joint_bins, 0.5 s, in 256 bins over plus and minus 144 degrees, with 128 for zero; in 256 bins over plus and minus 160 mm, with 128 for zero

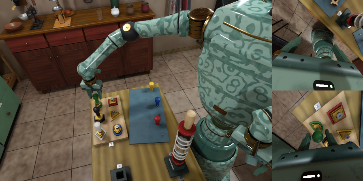R joints 84 55 -120 48 132 -68 144, 481 -564 99, -1 0 -100, -67 74 1, 50. L joints 90 45 -104 142 102 -99 130, 282 157 220, 4 0 -100, 0 -100 0, 110. Torso joints 383. Base. Camera 687 140 810, -42 -58 -70, -78 63 -6

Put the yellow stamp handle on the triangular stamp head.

137 135 127 140 123 123 136 115 128 128 128 128 128 128 128 255 128 128 128 128
